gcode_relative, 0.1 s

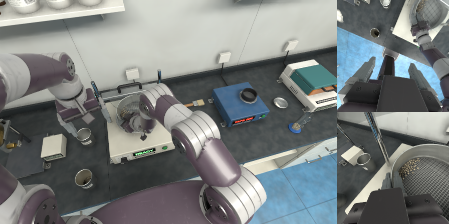R 577 79 167, 62 55 -57, 66 -75 0, 11. L 367 135 482, 0 0 -100, 24 -97 0, 94. Camera 13 -18 962, 57 -16 -81, -26 -96 0

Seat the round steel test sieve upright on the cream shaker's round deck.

T1 G91 G1 X0.0 Y0.2 Z-0.8 A0.2 B0.1 C0.0 S0.0
